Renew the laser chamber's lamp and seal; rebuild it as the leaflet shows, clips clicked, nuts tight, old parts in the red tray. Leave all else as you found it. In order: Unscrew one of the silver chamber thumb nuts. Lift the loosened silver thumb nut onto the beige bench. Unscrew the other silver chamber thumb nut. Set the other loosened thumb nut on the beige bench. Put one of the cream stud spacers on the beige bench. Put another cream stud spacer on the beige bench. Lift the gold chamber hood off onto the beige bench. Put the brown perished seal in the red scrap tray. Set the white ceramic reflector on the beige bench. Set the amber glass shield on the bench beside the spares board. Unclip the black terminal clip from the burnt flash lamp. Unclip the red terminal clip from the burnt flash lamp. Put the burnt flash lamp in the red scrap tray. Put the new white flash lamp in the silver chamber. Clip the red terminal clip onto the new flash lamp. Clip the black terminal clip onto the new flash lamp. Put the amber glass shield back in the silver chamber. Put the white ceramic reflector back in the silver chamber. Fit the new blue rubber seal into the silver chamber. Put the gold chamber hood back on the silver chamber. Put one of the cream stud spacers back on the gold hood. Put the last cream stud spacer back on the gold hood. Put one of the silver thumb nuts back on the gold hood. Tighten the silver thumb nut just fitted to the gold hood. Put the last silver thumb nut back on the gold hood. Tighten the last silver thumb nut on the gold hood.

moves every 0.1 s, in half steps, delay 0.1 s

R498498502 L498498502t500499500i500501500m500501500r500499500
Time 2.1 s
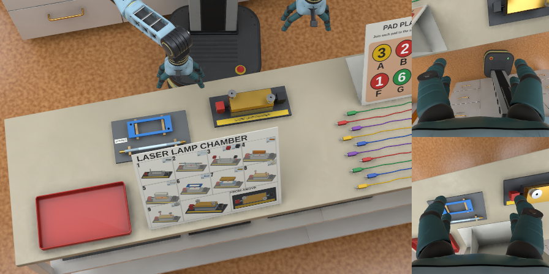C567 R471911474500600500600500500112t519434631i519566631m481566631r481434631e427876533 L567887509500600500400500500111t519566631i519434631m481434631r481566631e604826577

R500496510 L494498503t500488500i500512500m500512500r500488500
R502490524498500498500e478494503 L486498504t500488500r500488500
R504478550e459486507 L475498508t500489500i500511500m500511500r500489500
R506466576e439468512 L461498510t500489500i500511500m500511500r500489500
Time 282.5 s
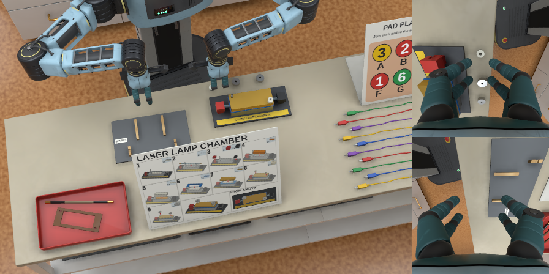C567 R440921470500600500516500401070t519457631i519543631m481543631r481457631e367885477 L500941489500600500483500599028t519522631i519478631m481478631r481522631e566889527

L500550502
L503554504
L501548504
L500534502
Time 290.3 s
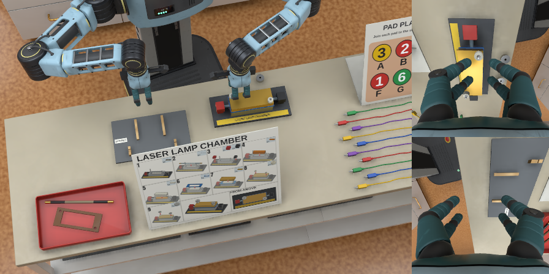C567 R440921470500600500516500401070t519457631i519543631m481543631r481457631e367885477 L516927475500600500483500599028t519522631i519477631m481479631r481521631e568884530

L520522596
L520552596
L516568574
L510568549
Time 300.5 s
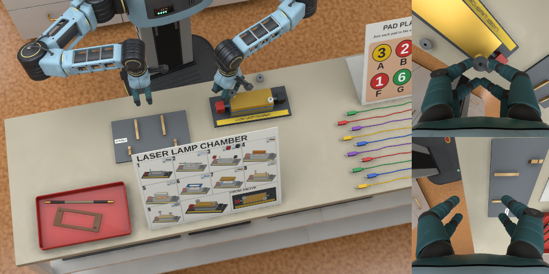C567 R440921470500600500516500401070t519457631i519543631m481543631r481457631e367885477 L509932476500600500421500438021t519519630i519482630m481494626r481506626e566882528

L525500506500656500500
L524500500500654500500
L523500494500654500500
L523500490500654500500
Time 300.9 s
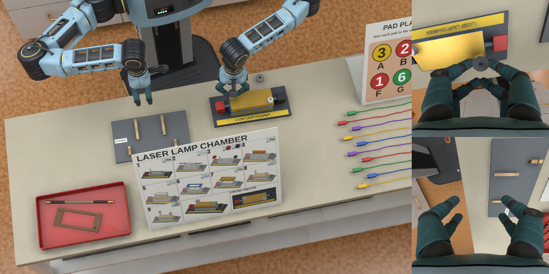C567 R440921470500600500516500401070t519457631i519543631m481543631r481457631e367885477 L512932477500600500401500511021t519519630i519482630m481494626r481506626e567883530

L518500487500656500500
L516500483500656500500
L509500480500656500500e492504491
L504500477500654500500
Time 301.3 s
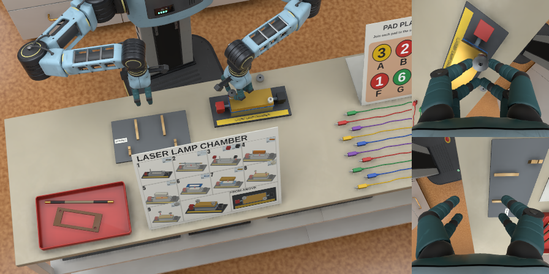C567 R441921470500600500516500401070t519457631i519543631m481543631r481457631e367885477 L515932475500600500445500584021t519519630i519482630m481494626r481506626e568886530

L498500478500654500500
L495500479500648500500
L496500486498608500500
hold
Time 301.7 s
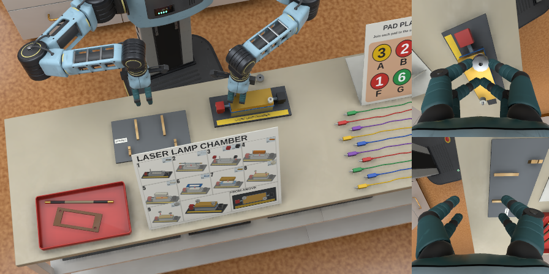C567 R440921470500600500516500401070t519457631i519543631m481543631r481457631e367885477 L516932471500600501529499596021t519519630i519482630m481494626r481506626e566887528

hold
hold
hold
hold
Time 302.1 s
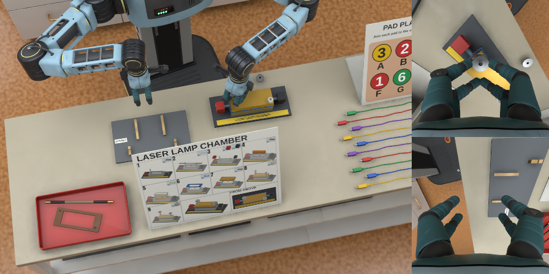C567 R440921470500600500516500401070t519457631i519543631m481543631r481457631e367885477 L515932470500600500552500585021t519519630i519482630m481494626r481506626e566887527

L501500504500494500500t500493498i500513495m500504498r500496498
L501500506500480500500t500501500i500501500m500501500r500501500
L504500512500440500500t500502500i500498500m500498500r500502500
L505500519500398500500t500504500i500496500m500496500r500504500
L504498524500364500500m500496500e510490513
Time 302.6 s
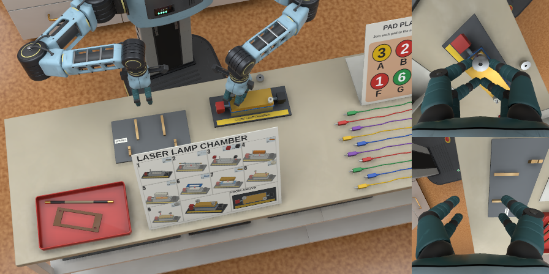C567 R440921470500600500516500401070t519457631i519543631m481543631r481457631e367885477 L516932470500600500542500591025t519521630i519480631m481493626r481507626e566887528

L500498526500350500500t500502500
L494498525500346500500m500492502r500509502
L488498524500346500500t500501501i500498501m500489504r500511504
L485498521500346500500m500489504r500511504
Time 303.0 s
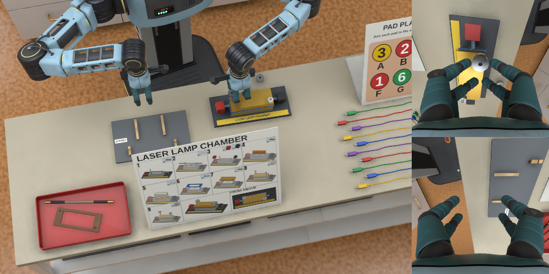C567 R440921470500600500516500401070t519457631i519543631m481543631r481457631e367885477 L516932474500600500465500594030t519524630i519477631m481488627r481512627e568886530

L482498517500346500500m500492503r500508503
L480500511500346502500m500495501r500505501e493486495
L477500508500346502500m500497501r500504501
L476498502500346500500
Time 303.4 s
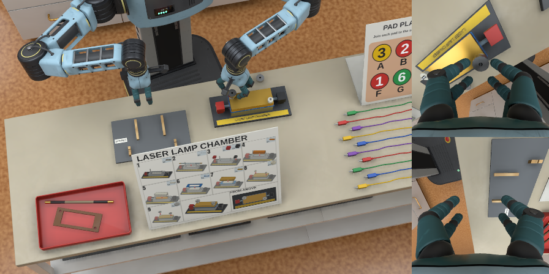C567 R440921470500600500516500401070t519457631i519543631m481543631r481457631e367885477 L513932477500600500403500523033t519525631i519475631m481477630r481523631e567884530

L475498498500346500500
L476498492500346500500m500499500
L480500487500346500500
L483500484500346500500t500501500
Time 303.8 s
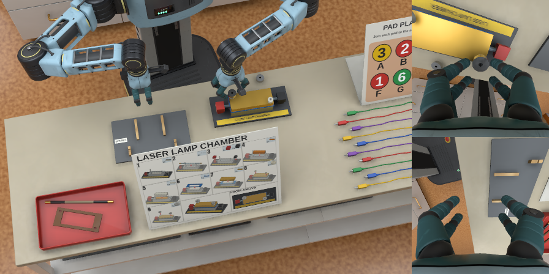C567 R440921470500600500516500401070t519457631i519543631m481543631r481457631e367885477 L509932476500600500414500449033t519525631i519475631m481476631r481525631e565882528

L489498482500346500500e482482487
L495498479500346500500
L500498478500346500500
L505498479498346500500
